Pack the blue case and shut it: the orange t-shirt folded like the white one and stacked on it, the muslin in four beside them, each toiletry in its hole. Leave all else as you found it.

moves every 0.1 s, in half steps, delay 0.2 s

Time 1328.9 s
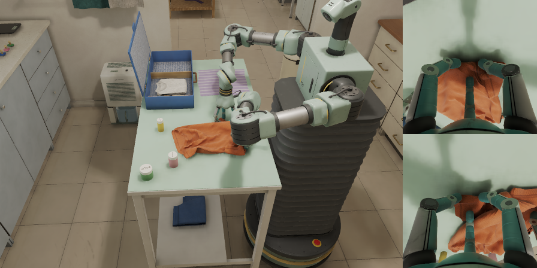C542 R526750557500600494505494400038t500474647i524513646m476514647e539672626 L546750516500600505531505405038t500526647i524486646m477486646e536671447

Rt500505500i496498500m504497500 Lt500495500i496502500m504502500
Rt500505500i496498500m504497500 Lt500495500i496503500m504502500
Rt500505500i496498500m504498500 Lt500495500i496503500m504502500
Rt500505500i496498500m504498500 Lt500495500i496503500m504502500
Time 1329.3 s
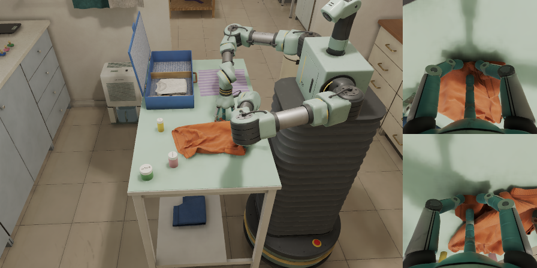C542 R526750557500600494505494400026t500481647i519511646m481511647e539672626 L546750516500600505531505405026t500520647i519489647m481490647e536671447

Rt500505500i496498500m505498500 Lt500495500i495502500m504502500
Rt500505500i496497500m505498500 Lt500495500i495502500m504503500
Rt500505500i496497500m505497500 Lt500495500i495503500m504503500
Rt500505500i496497500m505497500 Lt500495500i495503500m505503500
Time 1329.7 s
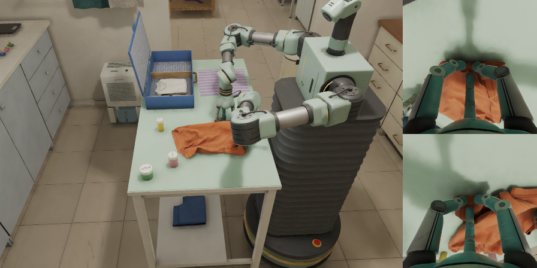C542 R526750557500600494505494400015t500487647i515509647m486508647e539672626 L546750516500600505531505405015t500513647i515492647m486492647e536671447

Rt500506500i495498500m505497500 Lt500495500i495503500m505502500
Rt500506500i495498500m505497500 Lt500495500i494503500m505503500
Rt500506500i495497500m505497500 Lt500494499i494504499m506503499
Ri495497499m506496499 Lt500494499i493504498m506503499
